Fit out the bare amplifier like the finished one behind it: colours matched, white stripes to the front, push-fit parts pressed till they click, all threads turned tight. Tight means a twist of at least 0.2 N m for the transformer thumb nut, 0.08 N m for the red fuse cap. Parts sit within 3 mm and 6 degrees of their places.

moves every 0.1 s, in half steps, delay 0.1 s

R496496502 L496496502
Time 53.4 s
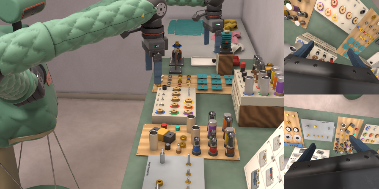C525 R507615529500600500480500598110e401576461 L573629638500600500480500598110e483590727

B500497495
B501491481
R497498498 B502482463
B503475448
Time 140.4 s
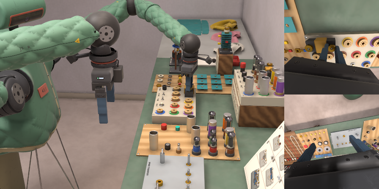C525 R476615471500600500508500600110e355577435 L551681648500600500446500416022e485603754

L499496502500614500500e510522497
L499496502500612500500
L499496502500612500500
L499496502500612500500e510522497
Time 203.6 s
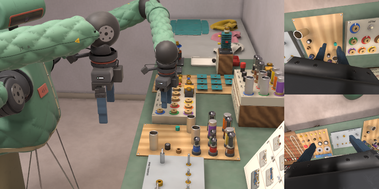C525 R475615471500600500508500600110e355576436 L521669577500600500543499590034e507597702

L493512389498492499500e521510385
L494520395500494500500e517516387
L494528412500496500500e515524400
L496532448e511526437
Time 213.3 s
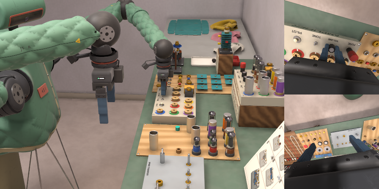C525 R476615471500600500508500600110e355577435 L522688654500600500513500599020e475612769

hold
hold
L499494502500500500514
hold
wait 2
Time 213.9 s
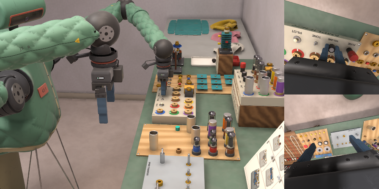C525 R475615471500600500508500600110e355577435 L522688654500600500513500599034e475612769

L499494502
L499472502500502500500
L501446496e501476491
L507434473500508500500e517464470
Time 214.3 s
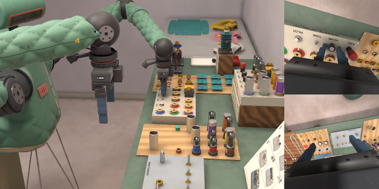C525 R476615471500600500508500600110e355577435 L522684654500600500514500599034e474609769

L515436444500518500500
L525450420500526500500
L532466404500530500500e566478412
L532480400500530500500e568484406
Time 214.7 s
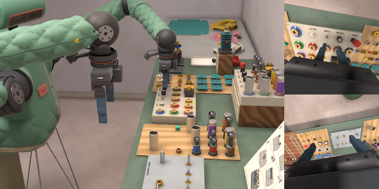C525 R475615471500600500508500600110e355577435 L526673641500600500526500596034e483603756

L532486397498532499500e567490400
L531490402498532499500e561496401
L533492398498532499500e559500397
L535494397500532500500e558506392
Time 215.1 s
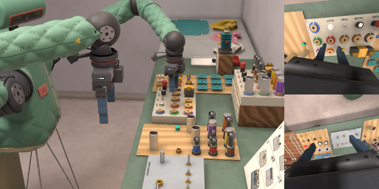C525 R476615471500600500508500600110e355576436 L534671620500600500548500588034e495600737

L532496397500532500500e552508392
L532494397498532499500e547510393
L532494400498530499500e542512393
L532498397498532499500e540516389
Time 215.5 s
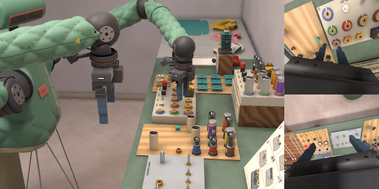C525 R476615471500600500508500600110e355576436 L541670598499600500566500575034e505601716

L532504400498532499500e536522391
L530514403498530499500e532526393
L527522414500526497500
L519526442500518497500
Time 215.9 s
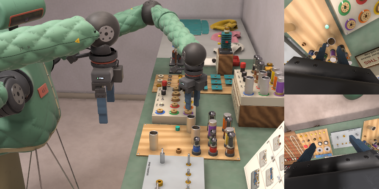C525 R476615471500600500508500600110e355576436 L548672578499600500581501559034e511604696

L510528473498510499500
L502520497
L499512502
hold
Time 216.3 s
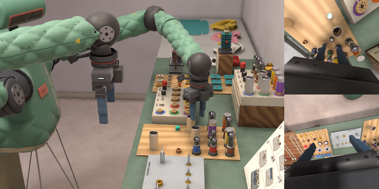C525 R476615471500600500508500600110e355576436 L550678572500600500585500553034e512608692

hold
hold
hold
L498498503
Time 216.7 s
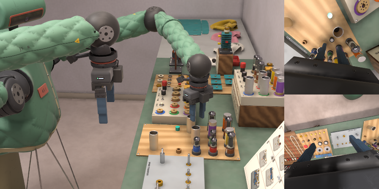C525 R475615471500600500508500600110e355576436 L550678572500600500584500554034e512608692

hold
L498498503
L497496505
hold
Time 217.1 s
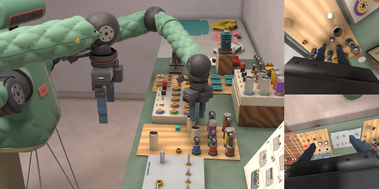C525 R475615471500600500508500600110e355576436 L550678572500600500584500554034e512608693

hold
L499498502
hold
L499512502
L499536502
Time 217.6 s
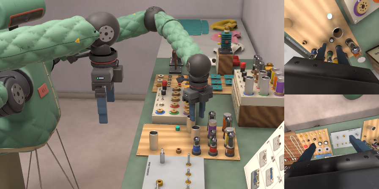C525 R475615471500600500508500600110e355576436 L550678572500600500584500554034e512609693

L499564502
L499580502e511542481
L499572502e510540483
L499550502
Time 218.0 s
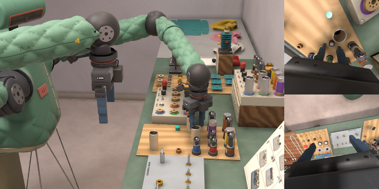C525 R476615471500600500508500600110e355576436 L550692572500600500584500554034e514615692

L499526502
hold
hold
hold
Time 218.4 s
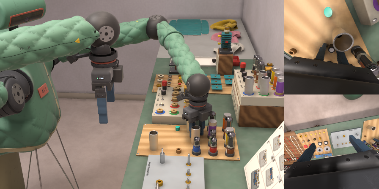C525 R475615471500600500508500600110e355576436 L550697572500600500584500554034e514618691

hold
hold
L499496502
hold
hold
L499496502500500500466
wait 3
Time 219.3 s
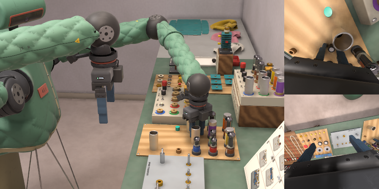C525 R475615471500600500508500600110e355576436 L550697572500600500584500554021e514618691

hold
hold
L497482500
L497452500
L498420503
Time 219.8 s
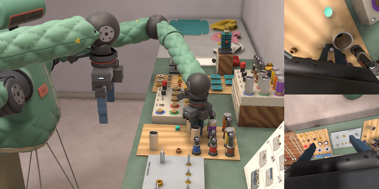C525 R476615471500600500508500600110e355576436 L550694572500600500584500554020e514616691

L497402508
L490410520500496500500e489456509
L480436542500490500500
L471462568500486500500
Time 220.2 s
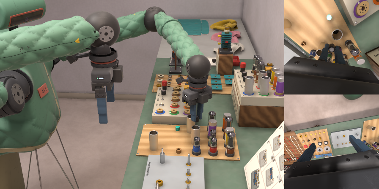C525 R475615471500600500508500600110e355576436 L548677576500600500583500556020e511606696

L462480591500482500500
L457492602500478500500
L454496605500478500500e472494591
L454496605502478501500e469494588
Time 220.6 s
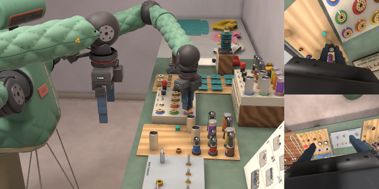C525 R476615471500600500508500600110e355576436 L540675595501600500574500567020e505604716

L454494605502478501500e465496590
L455496603500476503500e462502591
L456496606499476502500e456504592
L457498605500478500500e453506589
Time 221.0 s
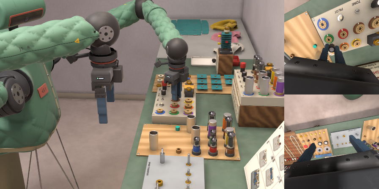C525 R475615471500600500508500600110e355576435 L531674616500600500562500579020e496603737

L455502603500478500500e449510592
L456512599502480501500e452516581
L460522590502480501500e455520573
L471530568500486500500e467524553
